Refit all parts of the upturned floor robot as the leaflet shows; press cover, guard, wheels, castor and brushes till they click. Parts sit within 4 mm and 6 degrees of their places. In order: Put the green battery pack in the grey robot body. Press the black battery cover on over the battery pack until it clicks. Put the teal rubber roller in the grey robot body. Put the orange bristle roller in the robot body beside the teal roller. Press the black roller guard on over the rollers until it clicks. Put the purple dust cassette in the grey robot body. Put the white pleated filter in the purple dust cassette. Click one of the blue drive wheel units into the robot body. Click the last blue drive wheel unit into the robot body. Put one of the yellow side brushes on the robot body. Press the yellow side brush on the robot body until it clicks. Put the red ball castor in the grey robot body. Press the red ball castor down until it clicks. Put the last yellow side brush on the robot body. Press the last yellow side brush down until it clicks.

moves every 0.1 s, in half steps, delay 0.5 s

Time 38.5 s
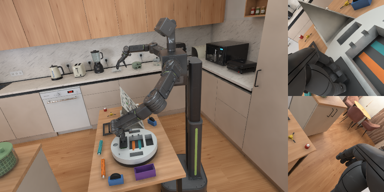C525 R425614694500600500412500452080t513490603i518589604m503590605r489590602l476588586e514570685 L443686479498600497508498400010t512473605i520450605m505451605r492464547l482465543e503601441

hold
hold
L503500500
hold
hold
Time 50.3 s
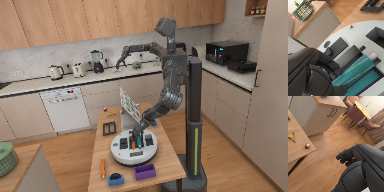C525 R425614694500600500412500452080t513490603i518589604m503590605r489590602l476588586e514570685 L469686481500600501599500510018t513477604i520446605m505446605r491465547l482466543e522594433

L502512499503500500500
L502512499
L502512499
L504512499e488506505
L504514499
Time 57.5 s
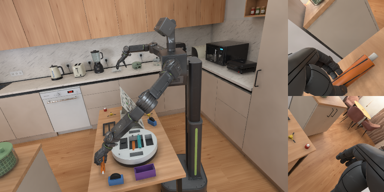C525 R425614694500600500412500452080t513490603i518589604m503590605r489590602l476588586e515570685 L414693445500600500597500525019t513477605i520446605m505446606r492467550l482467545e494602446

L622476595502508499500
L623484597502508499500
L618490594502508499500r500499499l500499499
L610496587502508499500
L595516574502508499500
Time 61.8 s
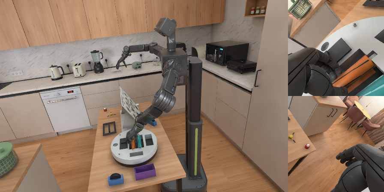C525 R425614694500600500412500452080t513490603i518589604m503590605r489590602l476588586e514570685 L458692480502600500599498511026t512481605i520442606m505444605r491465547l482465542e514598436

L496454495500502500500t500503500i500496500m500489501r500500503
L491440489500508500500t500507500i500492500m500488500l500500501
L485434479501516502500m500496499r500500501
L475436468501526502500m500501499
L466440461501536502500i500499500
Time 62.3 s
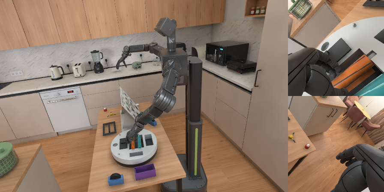C525 R425614694500600500412500452080t513490603i518589604m503590605r489590602l476588586e514570685 L458691480502600500599498511032t512483605i520439606m505438606r491466554l482467549e514597436

L457442453500544500500m500502500
L451442447501548502500
L447440445501550502500
L447438445503550503500
L447436445501550504500
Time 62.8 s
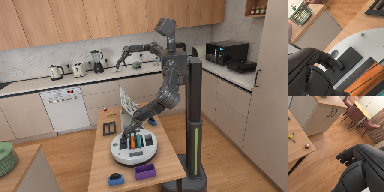C525 R425614694500600500412500452080t513490603i518589604m503590605r489590602l476588586e514570685 L456681477502600499600498502045t512489605i520432606m505430605r491466555l482467550e519592433

L447436445501550504500
L447436445501550504500
L450438448503550503500
L454442453503548503500
L458446457503546503500
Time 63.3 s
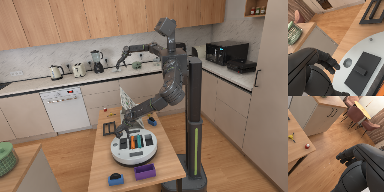C525 R425614694500600500412500452080t513490603i518589604m503590605r489590602l476588586e514570685 L446670467503600499596497471045t512489605i520432606m505432605r491466555l482467550e524586432

L463452463503540503500
L468462469501534502500
L475480474501526502500
L480494480
L490502488
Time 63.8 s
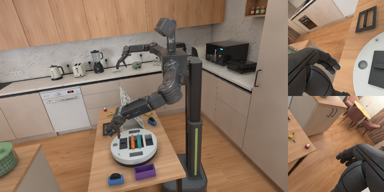C525 R425614694500600500412500452080t513490603i518589604m503590605r489590602l476588586e514570685 L437659457501600499582498443045t512490605i520432606m505432605r491466555l482467550e522584432

L495502494498504501500
hold
hold
hold
L503500500
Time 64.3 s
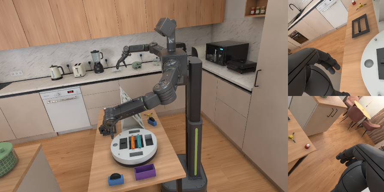C525 R425614694500600500412500452080t513490603i518589604m503590605r489590602l476588586e514570685 L430654452500600501570500428045t512490605i520432606m505432605r491466555l482467550e515586434

B500500504
B500499511
B500498520
B501498528
B501498536
B501497544
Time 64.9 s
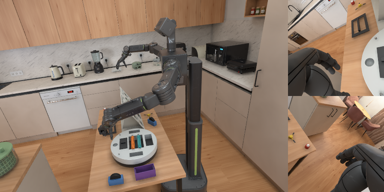C525 R425614694500600500412500452080t513490603i518589604m503590605r489590602l476588586e514570685 L430654451500600500569500428045t512490605i520432606m505432605r491466555l482467550e514586434

B501496552
B501495559
L503498500 B501495565
B502495571
B502495576
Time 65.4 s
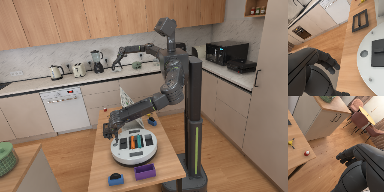C525 R410614680500600500418500442080t513490603i518589604m503590605r489590602l476588586e500570680 L442654439500600500576500436045t512490605i520432606m505432605r491466555l482467550e528586431

B502494580
B502494582
B502494585
B502494587
B502493588
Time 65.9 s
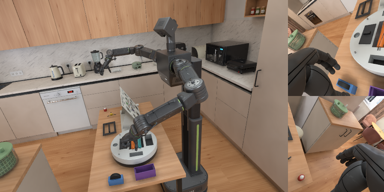C525 R388614650500600500432500426080t513490603i518589604m503590605r489590602l476588586e479570671 L469654421500600500588500453045t512490605i520432606m505432605r491466555l482467550e551586430

B502493587
B502494586
B502494584
B502494581
B502494577
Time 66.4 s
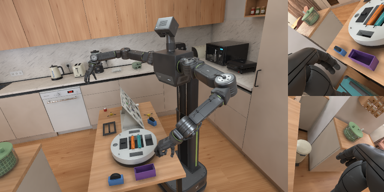C525 R367614598500600500457500410080t513490603i518589604m503590605r489590602l476588586e448570646 L514654404500600500598500482045t512490605i520432606m505432605r491466555l482467550e589586438

B501495572
B501495567
B501496561
B502496554
B501497547
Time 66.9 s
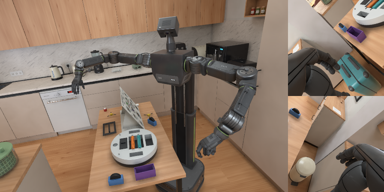C525 R363614539500600500489500401080t513490603i518589604m503590605r489590602l476588586e423570606 L565654403500600500599500514045t512490605i520432606m505432605r491466555l482467550e628586461

B501497539
B500498531
B500498522
B500499514
hold
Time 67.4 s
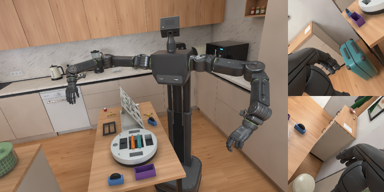C525 R371614501500600500510500401080t513490603i518589604m503590605r489590602l476588586e415570580 L597654410500600500594500535045t512490605i520432606m505432605r491466555l482467550e646586481

hold
hold
hold
hold
hold
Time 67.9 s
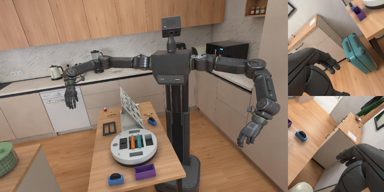C525 R376614489500600500517500401080t513490603i518589604m503590605r489590602l476588586e414570571 L607654415500600500591500542045t512490605i520432606m505432605r491466555l482467550e651586488

Rr500498500
Ri501500500m501500500r500479500l501492504
Ri502500500r501454487l503466504
Rm502500500r502451465l506448486
Rr502468455l505457464
Rr501490470l503480464
Rr500499487
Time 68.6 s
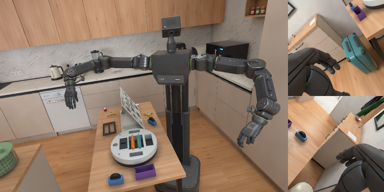C525 R376614489500600500517500401080t513490603i518589604m504590605r489583603l477586587e414570570 L607654415500600500591500542045t512490605i520432606m505432605r491466555l482467550e651586489

Rr500500496
R501502504500498500500t500503501i500494501m500497500l500501496
R506512513500492500500t500509501i500488501m500491500
R510524523500484500500t500511501i500486501m500488500
R514538535500476500500t500512500i500488500m500488500
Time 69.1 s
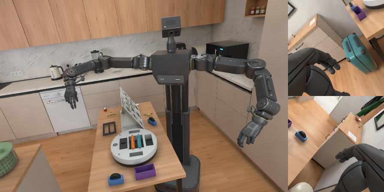C525 R376614489500600500517500401080t513489603i520589604m505590605r491534558l482532554e414570570 L607654415500600500591500541045t512490605i520432606m505432605r491466555l482467550e651586489

R517548544500470500500t500511500i500489500m500488500
R520558551500464500500t500512500i500489500m500488500
R524566558500458500500t500514500i500489500m500488500
R526574564500454500500t500512500i500495500m500488500
R528580569500450500500t500508500i500495500m500495500
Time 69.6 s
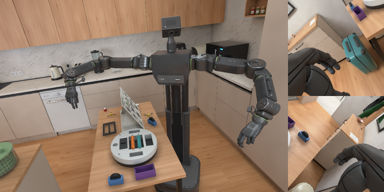C525 R377617491500600500523500403062t513501605i520574606m505578605r492534556l482533550e414571572 L607654415500600500591500541045t512490605i520432606m505432605r491466555l482467550e651586489

R529584570499448498500t500503500m500496500
R530586572499448498500t500503499i500496499m500497499
R529586573500448500500t501516496i499491498m500490497r500500498l500500498
R530586575500448500500t500504499i500497499m500498499r500500499l500500499
R529586573500448500500t500497501i501502501m500502501
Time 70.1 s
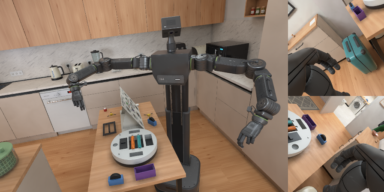C525 R380629500499600500545501411031t513517605i520561606m505561605r492534556l482533550e414575576 L607654415500600500591500542045t512490605i520432606m505432605r491466555l482467550e651586489

R530586575502448499500i501505501r500500501l501500501
R529584573500448500500
R529584573500446500500
R529586573500446500500
R530586572502446499500
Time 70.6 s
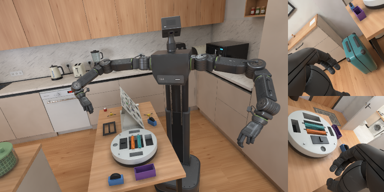C525 R386645514499600500573500431014t513527603i519554604m505555604r492534555l482533549e414580580 L607654415500600500591500542045t512490605i520432606m505432605r491466555l482467550e651586488

R530586572502448499500
R530586572500448500500
R529586573500448500500
R529584573500448500500
R528580569500450500500
